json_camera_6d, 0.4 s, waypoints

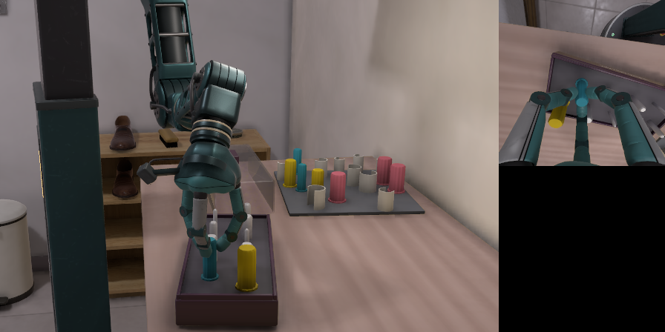R -62 118 974, -1 96 29, 22 -28 93, 16, tips 0 -16 152, 13 8 152, -15 9 152. Base. Camera 1279, 1 -96 -29
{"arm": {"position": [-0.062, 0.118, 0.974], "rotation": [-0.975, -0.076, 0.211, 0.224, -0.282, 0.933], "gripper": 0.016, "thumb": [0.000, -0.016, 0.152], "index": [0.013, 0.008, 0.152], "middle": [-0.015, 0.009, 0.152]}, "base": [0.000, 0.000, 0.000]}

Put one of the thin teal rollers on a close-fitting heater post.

{"arm": {"position": [-0.062, 0.117, 0.974], "rotation": [-0.975, -0.075, 0.211, 0.224, -0.282, 0.933], "gripper": 0.019, "thumb": [0.000, -0.018, 0.152], "index": [0.015, 0.008, 0.152], "middle": [-0.016, 0.009, 0.152]}, "base": [0.000, 0.000, 0.000]}
